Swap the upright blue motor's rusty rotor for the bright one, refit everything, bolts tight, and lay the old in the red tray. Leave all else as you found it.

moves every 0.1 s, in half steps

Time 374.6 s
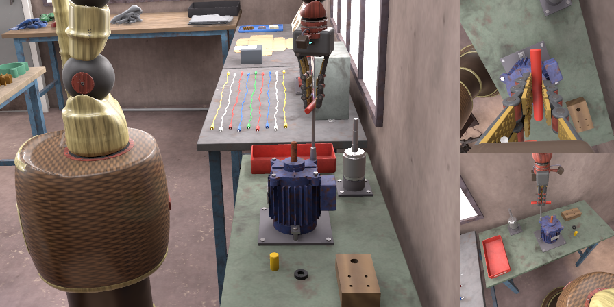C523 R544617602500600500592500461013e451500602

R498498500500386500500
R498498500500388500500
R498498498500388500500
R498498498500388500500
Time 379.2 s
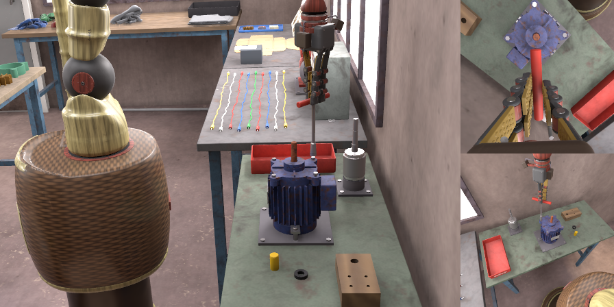C523 R544614602500600500435500576013e449499602

hold
R498498500
R498504500
R498512500
R498516500502502500500
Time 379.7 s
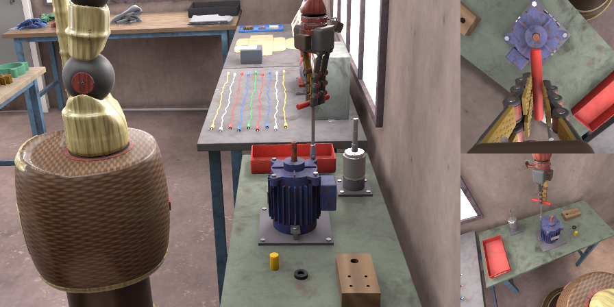C523 R544615602500600499435500576013e450500602

hold
R498500498500500500500
hold
hold
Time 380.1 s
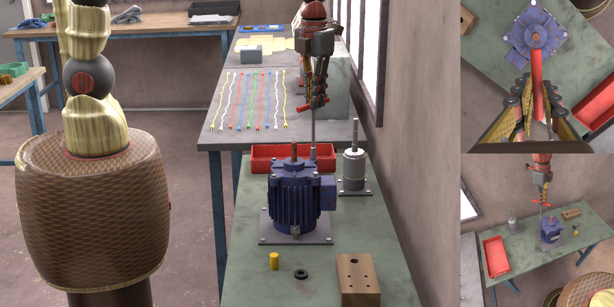C523 R544617602500600500435500576013e451500602

R498498500500454500500
R498498500500408500500
R498498500500390500500
R498498498502388500500
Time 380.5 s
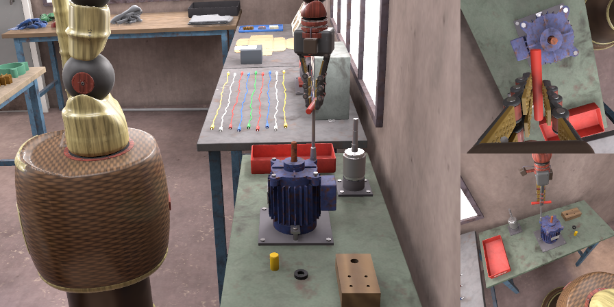C523 R544617602500600500403500524013e451500602

R496498499502388500500
R496498499502388500500
R498498500500388500500
R498498500500388500500
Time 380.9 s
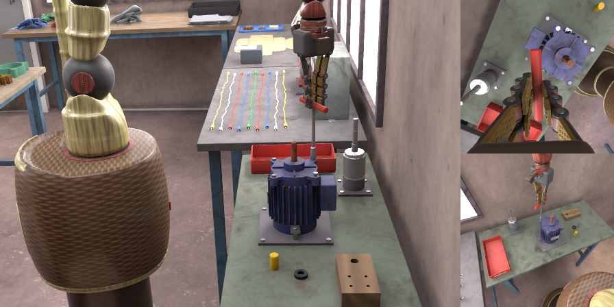C523 R544617602501600500417500445013e450500602

R498498500500388500500
R498498498500388500500
R498498498500388502500
R498498498500388502500
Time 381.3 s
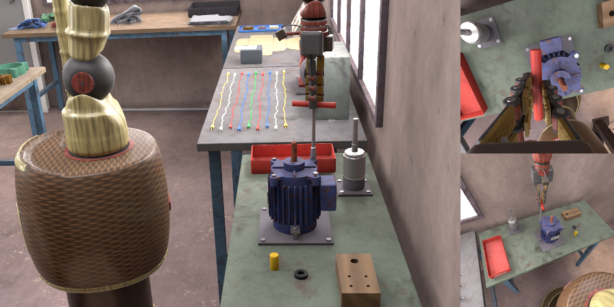C523 R544617602500600500483500401013e450500602

R498498498500386500500
R496498499500386500500
R498498498500388500500
R498498498500388500500
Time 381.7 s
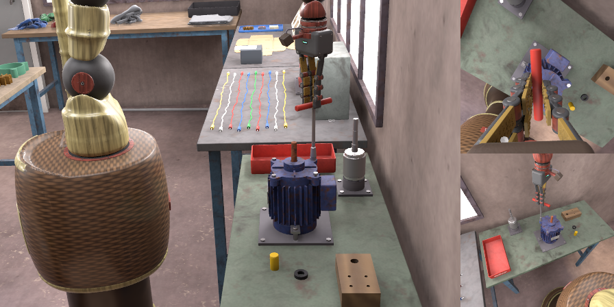C523 R544617602501600501561500421013e450500602

R498498498498388500500
R498498500498388500500
R498498498498388500500
R498498498500388500500
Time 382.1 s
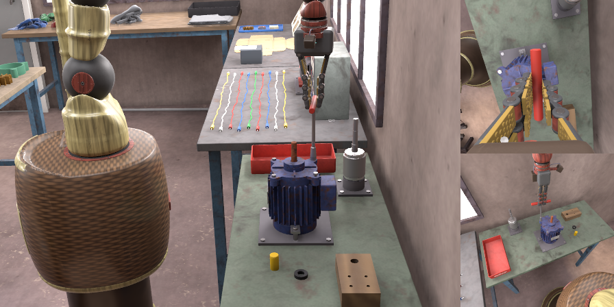C523 R544617602500600500600500491013e451500602

R498498498500388500500
R498498498500386500500
R498498498500386498500
R498498498500388498500
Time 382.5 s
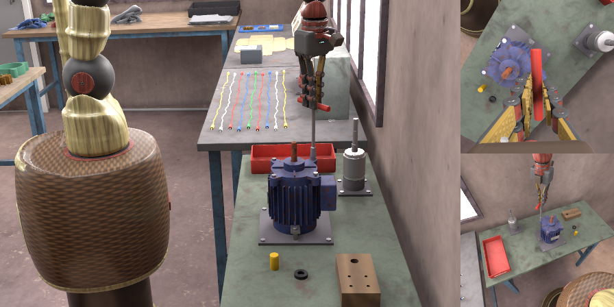C523 R544617602500600501574500567013e451500602

R498498498500388498500
R498496500500396498500
R498484500500434498500
R498474498500482500500
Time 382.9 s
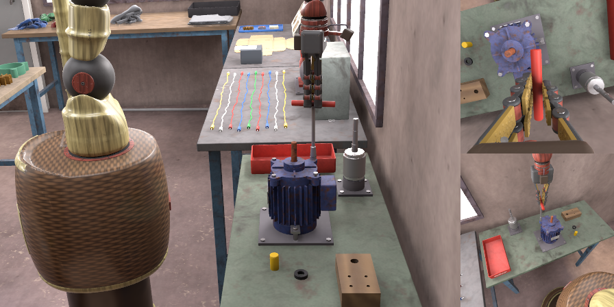C523 R544616602500600500524500597014e450500602

R498474498500540500500
R498486498500586500500
R498496500500608500500
R498498500498612500500
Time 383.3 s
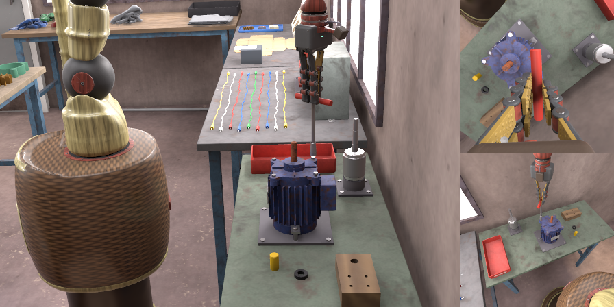C523 R544614602500600500569500573013e449499602

R498496500498612500500
R498496500500612500500
R498496500500612500500
R498496498500612500500
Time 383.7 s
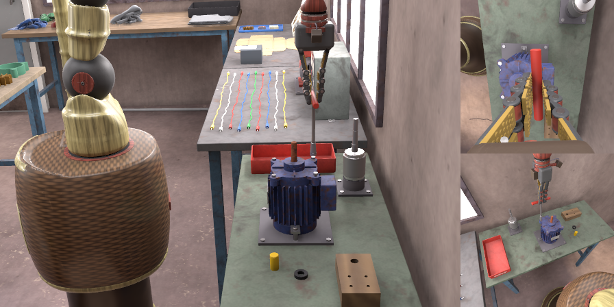C523 R544614602500600500599500489013e449499602

R498496498500612500500
R498496498500612500500
R498496500498612500500
R498496500498612500500
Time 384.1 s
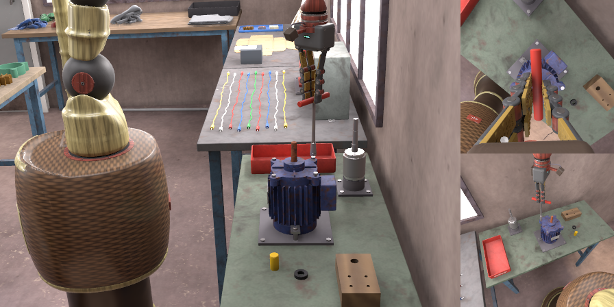C523 R544614602500600500560500420013e449499602

R498496500500614500500
R496496499500614500500
R496496499500612500500
R498496498500612500500
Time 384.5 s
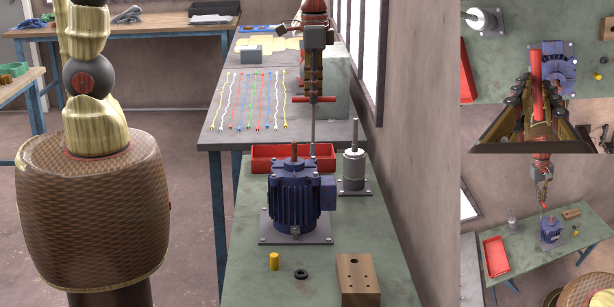C523 R544614602500600500482500402013e449499602

R498496500500612500500
R498496500500612500500
R498496500500612500500
R498496498500612500500
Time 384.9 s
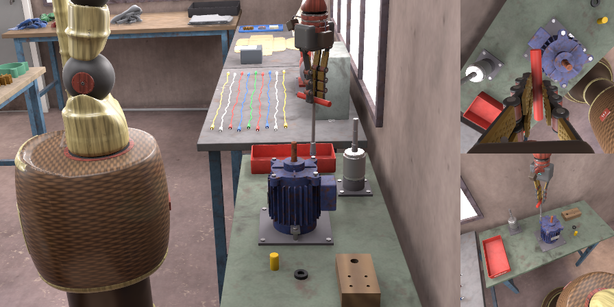C523 R544614602500600500416500446013e450499602

R498496498500612500500
R498496498500612500500
R498496498498612500500
R496496501498612500500
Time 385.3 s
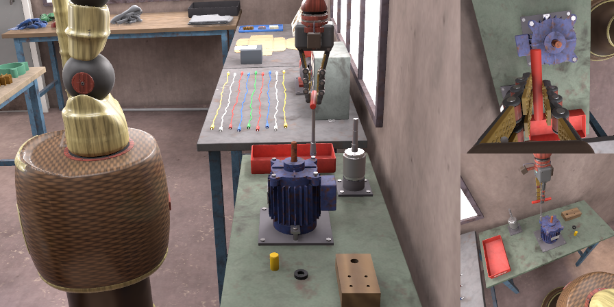C523 R544614602500600500403500525013e450499602

R496496501498614498500
R498496500500606498500
R498496500500566500500
R498496498500526500500
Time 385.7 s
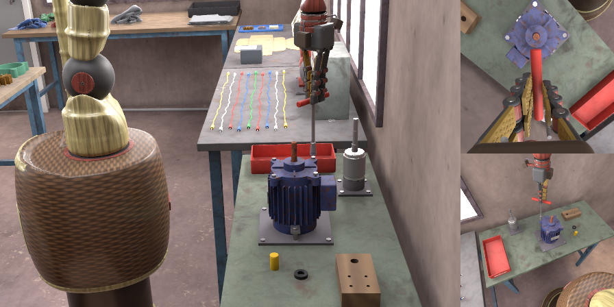C523 R544614602500600500434500575013e449499602

Re516494502
hold
hold
R498500500
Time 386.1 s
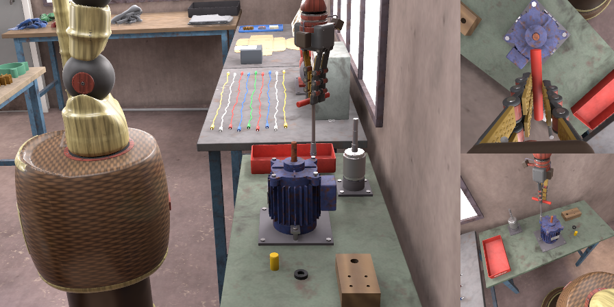C523 R544614602500600500435500576013e450498602

R498506500
R498512498
R496516499
R496510499
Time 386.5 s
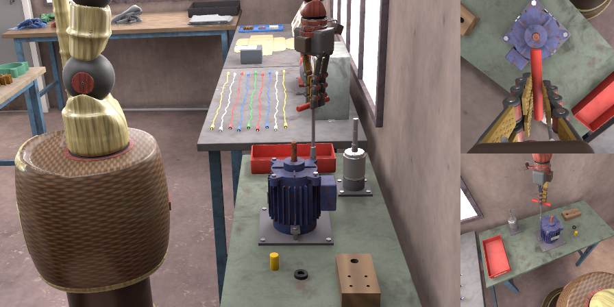C523 R544617602500600500435500576013e451499602

hold
hold
R500498500500454500500
R500498500500408500500
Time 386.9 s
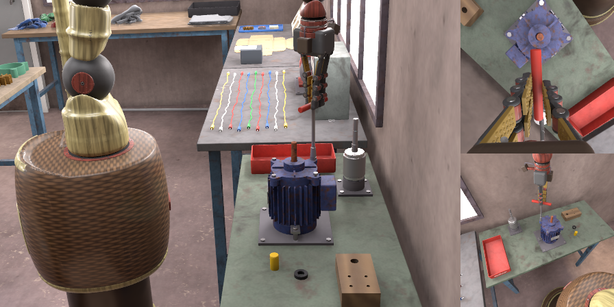C523 R544617602500600500426500568013e451499602

R498498500500390500500
R498498498502390500500
R498498498502388500500
R498498498500386500500
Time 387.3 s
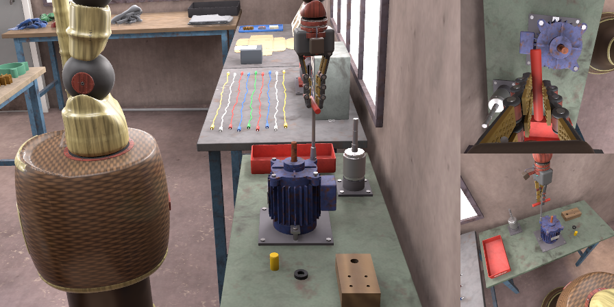C523 R544617602500600500401500483013e451499602

R498498500500386500500
R498498500500388500500
R498498498500388500500
R498498498500388500500
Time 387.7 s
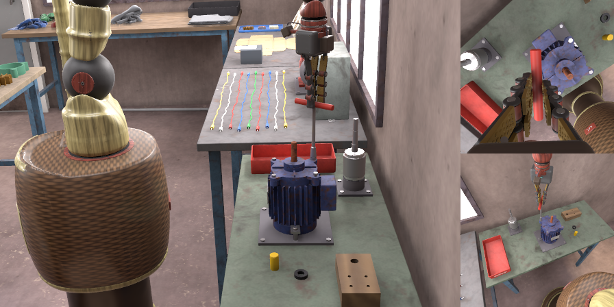C523 R544617602501600500437500422013e451499602

R498498498500388500500
R498498498500388500500
R498498498500388500500
R498498498500388500500
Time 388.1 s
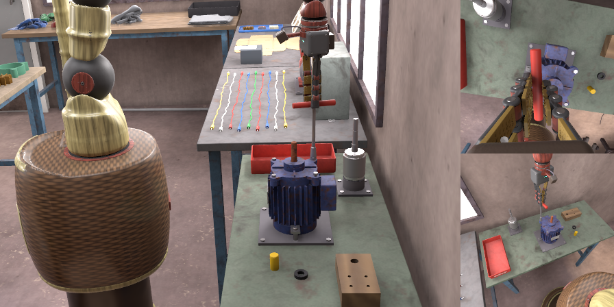C523 R544617602500600501524500403013e451499602

R498498498498388500500
R498498498498388500500
R498498498500386500500
R498498498500386500500
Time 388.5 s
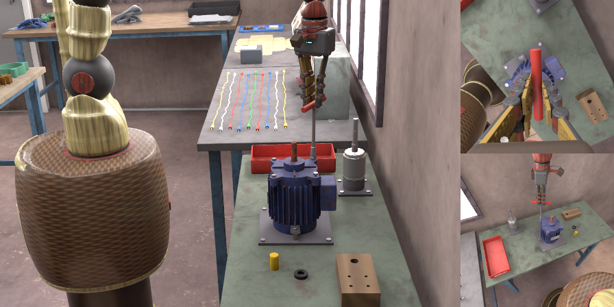C523 R545617602500600501582500443013e451500602

R496498499500388500500
R496498501500388498500
R498498500500388498500
R498498500500388500500
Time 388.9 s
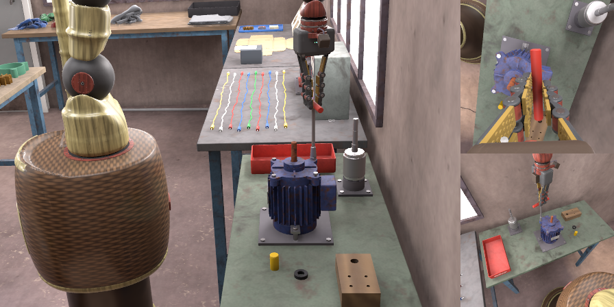C523 R544617602500600500595500531013e451499602

R498498498500388500500
R498498498500388500500
R498498498500388498500
R498496498500394498500
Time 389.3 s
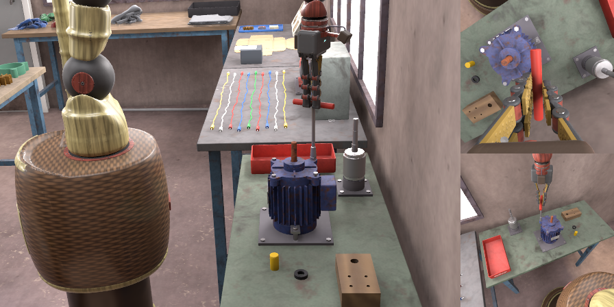C523 R544617602500600500551500586013e451500602

R498484500500432498500
R498474500500482500500
R498474498500542500500
R498484498500588500500
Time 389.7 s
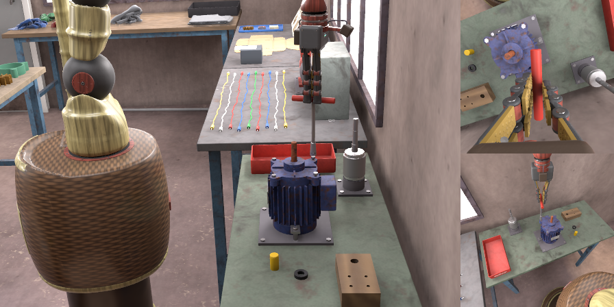C523 R544614602500600500544500590014e450499602

R498494498500608500500
R500498500498610500500
R498498500498612500500
R498496500500612500500
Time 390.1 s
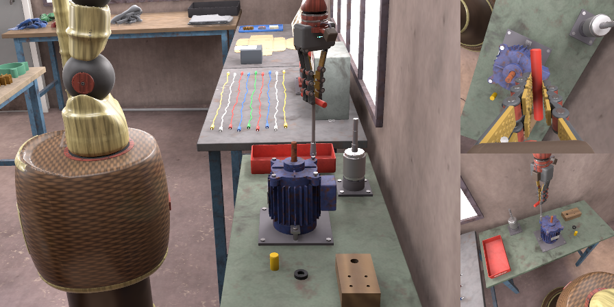C523 R544614602500600500592500539013e450499602

R498494500500612500500
R498496498500612500500
R498496498498612500500
R498496498500612500500
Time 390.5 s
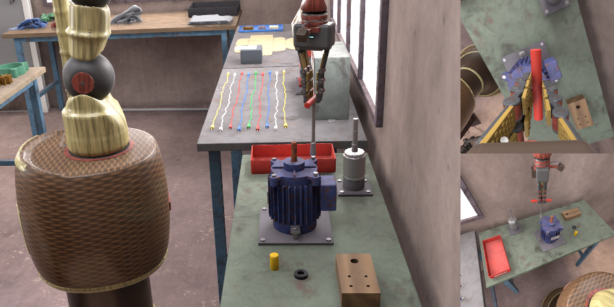C523 R544614602500600500587500451013e450499602

R498496500500612500500
R498496500500612500500
R498496500500612500500
R498496498500614500500
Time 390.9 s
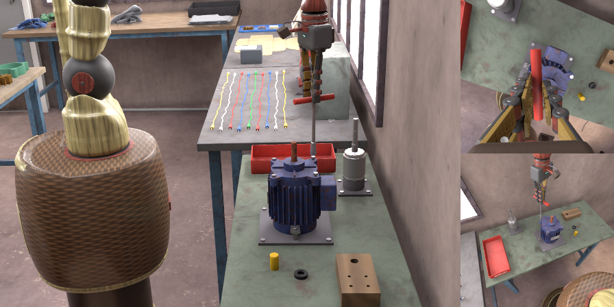C523 R545614602500600500523500403013e450499602

R498496498500614500500
R498496498500612500500
R498496500500612500500
R496496501500612500500
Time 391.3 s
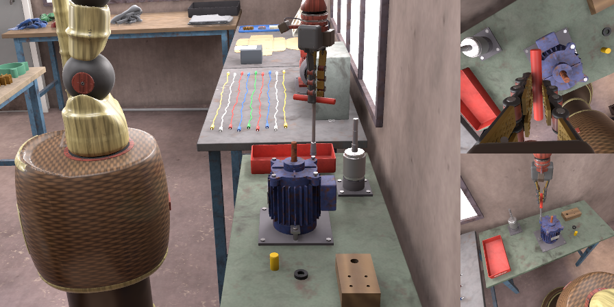C523 R545614602500600500444500417013e449499602

R496496501498612500500
R498496498500612500500
R498496498500612500500
R498496498500612500500
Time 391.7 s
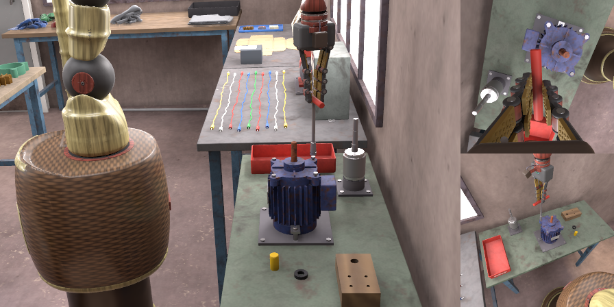C523 R544613602500600500403500474013e449499602

R498496500500612500500
R498496500500612500500
R498496498500612500500
R498496498498606500500
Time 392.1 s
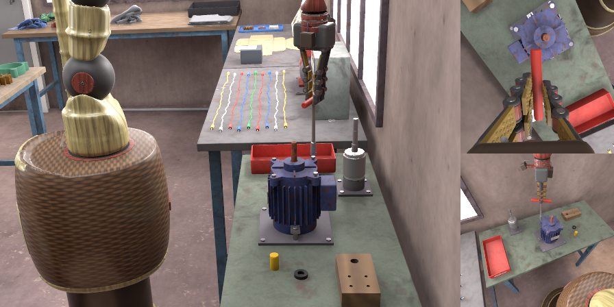C523 R544613602500600500421500561013e449499602

R498496500500568500500
R498496500500526500500
hold
hold
R498500498
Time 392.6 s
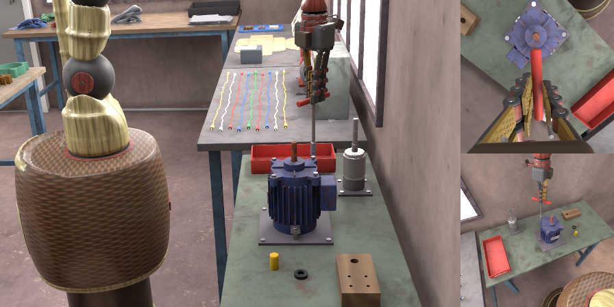C523 R544613602500600500435500576013e450499602

R498506498
R496512499
R496516499
hold
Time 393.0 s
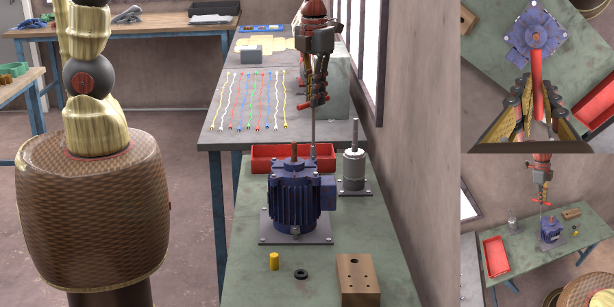C523 R544616602500600500435500576013e451500602

R498502500
hold
Re512494500
hold
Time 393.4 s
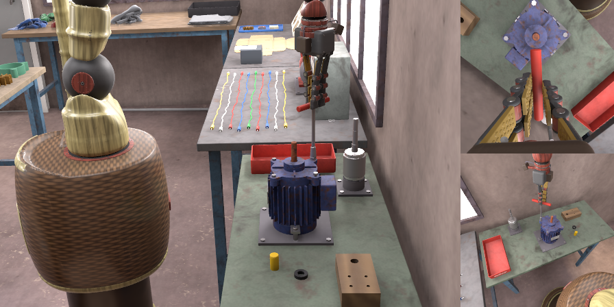C523 R544617602500600500435500576013e451499602

hold
R498498498500454500500
R498498500500410500500
R498498500500390500500
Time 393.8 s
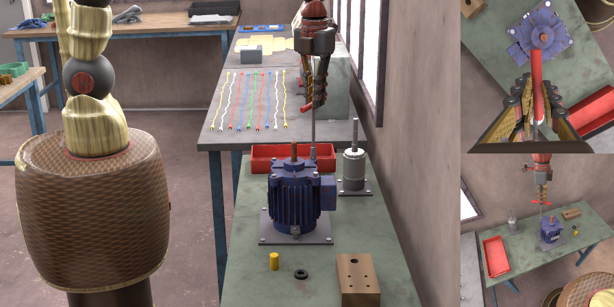C523 R544617602500600500414500552013e451499602

R498498500502388500500
R498498498502388500500
R498498498502388500500
R498498500500388500500
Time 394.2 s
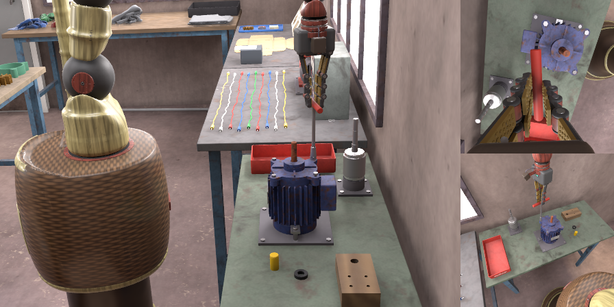C523 R545617602500600500404500473013e451499602

R498498500500388500500
R498498498500388500500
R498498498500388500500
R496498499500386500500
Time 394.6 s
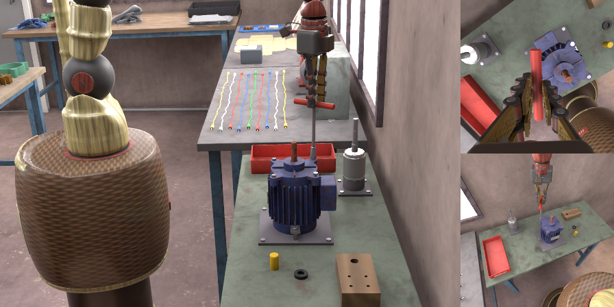C523 R545617602500600500454500411013e451499602

R498498498500386500500
R498498498500388500500
R498498498500388500500
R498498498500388500500
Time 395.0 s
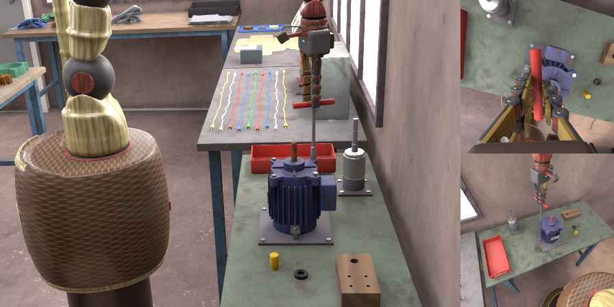C523 R544617602501600500534500406013e451499602

R498498498498388500500
R498498498498388500500
R498498498498388500500
R498498498500388500500
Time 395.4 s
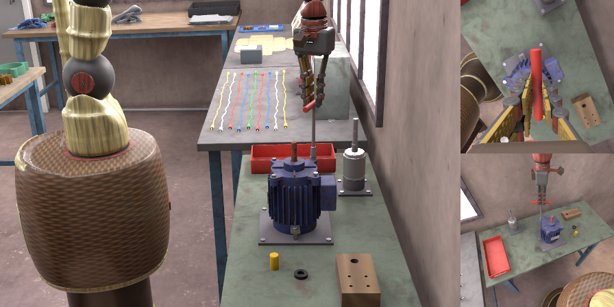C523 R544617602500600500587500452013e451499602

R498498498500386500500
R498498498500386500500
R498498498500388498500
R498498500500388498500
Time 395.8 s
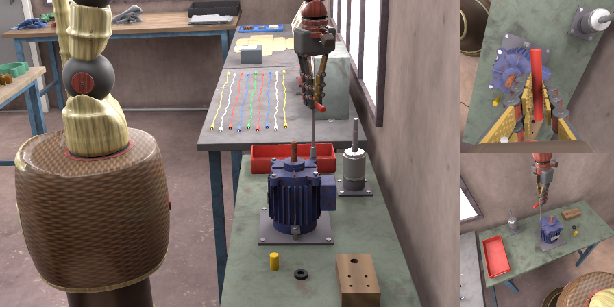C523 R544617602500600501591500541013e451499602

R498498500500388498500
R498498500500388498500
R498498498500396498500
R498498498500432500500
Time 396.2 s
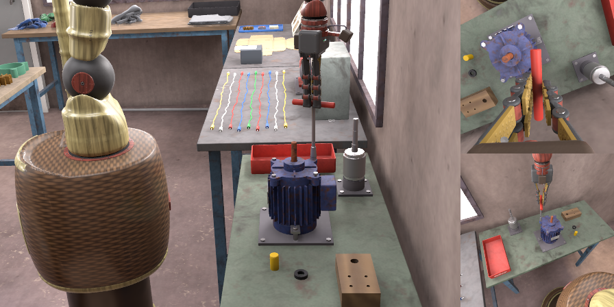C523 R544617602500600500534500594013e451499602

hold
hold
R496498499500500498500
hold
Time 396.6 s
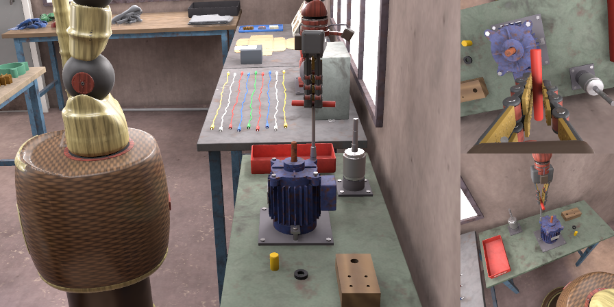C523 R544617602500600500523500597013e451499602

hold
R500482500
R496470501500502500500
R474474502500516500500
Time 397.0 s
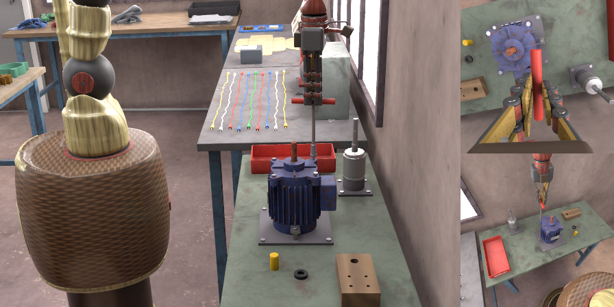C523 R544614602500600500524500597013e449498602

R446490502500532500500
R434496503500538500500
R434496505500540500500
R436498505500540502500
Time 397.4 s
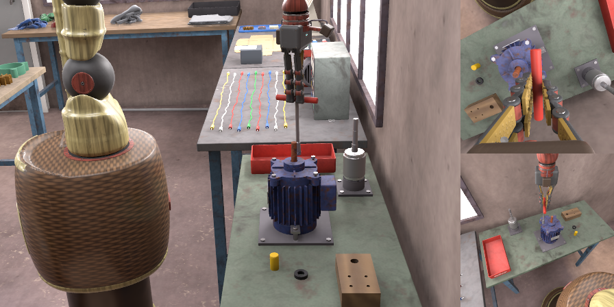C523 R532613603501600500547499588013e439495603

R438502505500538502500
R442500502500536502500
R448498501500540502500
R466496501500566500500
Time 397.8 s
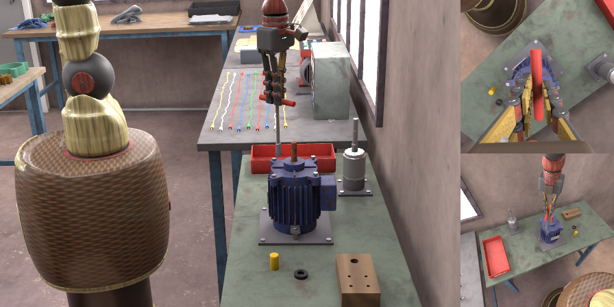C523 R520614604500600500570500571013e429492603

R486498500498594500500
R498498498500608502500
R502498500500612502500e514496500
R500496498500612500500
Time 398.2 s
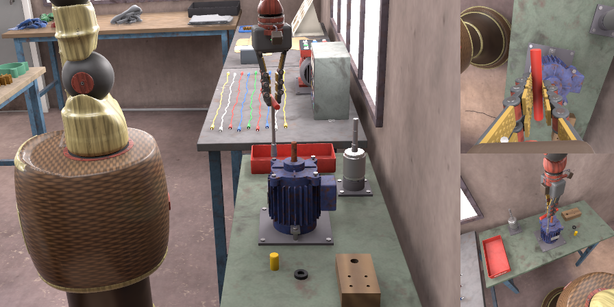C523 R519614604500600500599500515013e429492603

R498496498500612500500
R494496499500612500500
R498494498500612500500
R498496498498612500500
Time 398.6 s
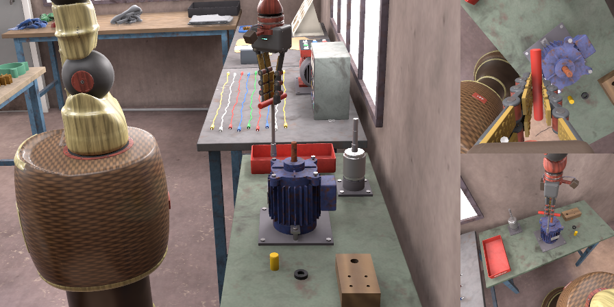C523 R519614604500600500572500430013e429491603

R500498498500612500500
R498498500500612500500
R498496498500612500500
R498496498500612500500
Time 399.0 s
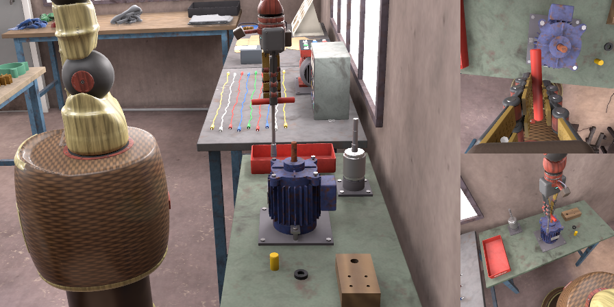C523 R519614604500600500498500400013e429491603

R498496498500612500500
R498496498500612500500
R498496498500612500500
R498496498500612500500
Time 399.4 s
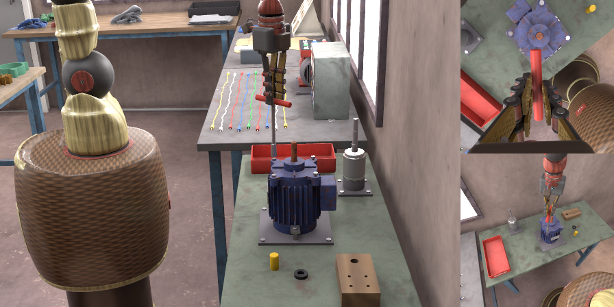C523 R519614604500600500426500433013e429491603

R498496500500612500500
R498496500500612500500
R498496498498612500500
R498496498498612500500
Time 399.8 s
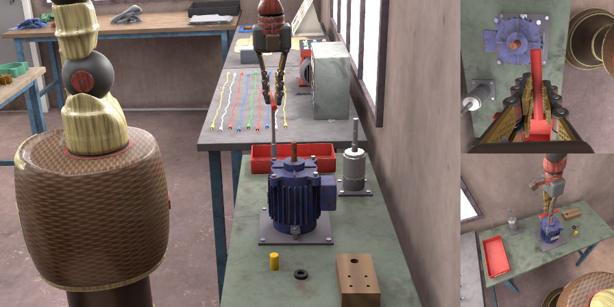C523 R519614604500600500400500509013e429491603

R498496498500604500500
R498496498500566500500
R498496498500526500500
hold
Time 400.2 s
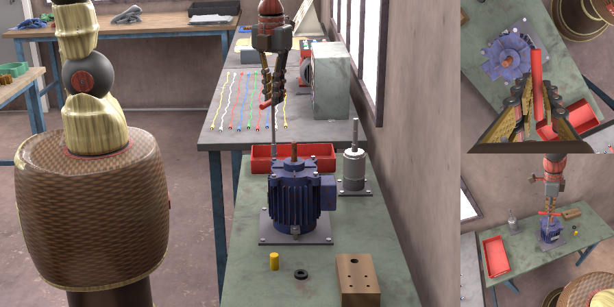C523 R519614604500600500417500555013e429491603

hold
R498502498
R498508498
R498514498
